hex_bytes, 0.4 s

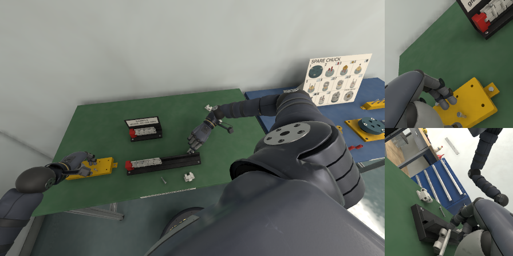R 1 622 329, -55 78 -29, -31 -52 -80, 26, tips 14 19 124, 15 75 125, 6 44 75, -10 40 66, -21 39 60. L -431 584 220, -5 100 1, 16 2 -99, 26, tips 15 -26 125, 24 -67 125, 6 -67 125, -10 -41 66, -21 -39 59. Base. Head -39 54. Camera 650, 0 81 59, 100 0 0

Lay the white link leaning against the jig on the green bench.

7E68227C8800800800E7680E87A7E581779D7E98077FB7C58028017D48078137CD800800800800800800B9B800800800800800800800800800800800800800800800800800800800800
